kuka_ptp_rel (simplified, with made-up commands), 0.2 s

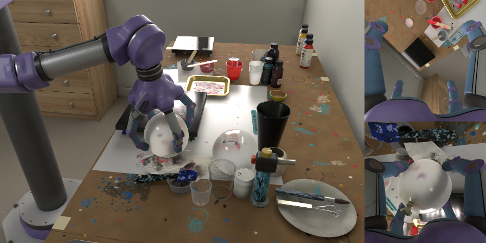R joints 15 42 87 83 -116 -75, 576 -528 99, 15 5 -99, -38 93 -1, 107, tips 0 -63 179, 63 0 179, 0 64 179, -63 1 179. L joints 73 -11 47 54 -150 145, 790 144 390, 13 4 -99, -22 -97 -7, 195, tips 0 110 179, 110 0 179, 0 -110 179, -110 0 179. Camera 541 -1212 585, 10 83 -55, 99 -13 -2

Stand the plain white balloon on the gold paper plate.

R: PTP_REL {A1 1.92, A2 0.62, A3 2.24, A4 3.86, A5 -5.35, A6 4.74}
R: GRIP(92.7)
R: SET_thumb({thumb_x 0.0, thumb_y -1.1, thumb_z 0.3})
R: SET_index({index_x 1.1, index_y 0.0, index_z 0.1})
R: SET_middle({middle_x 0.0, middle_y 2.2, middle_z 0.3})
R: SET_ring({ring_x -2.0, ring_y -0.3, ring_z 0.3})
